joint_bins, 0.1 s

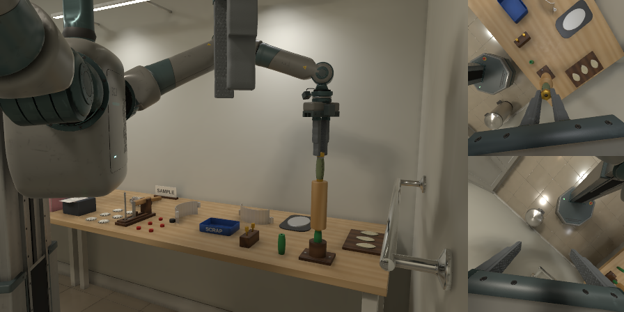R joints 5 111 29 130 -51 100 -132, 327 -408 528, 0 0 -100, 0 100 0, 128. L joints 123 27 -142 72 -50 70 140, 723 308 375, 0 0 -100, 90 44 1, 23. Torso joints 782. Base. Camera 280 -780 491, 13 98 -11, 99 -14 0

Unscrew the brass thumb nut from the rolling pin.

128 128 128 128 128 128 128 255 127 128 129 127 127 129 130 68 128 128 128 128
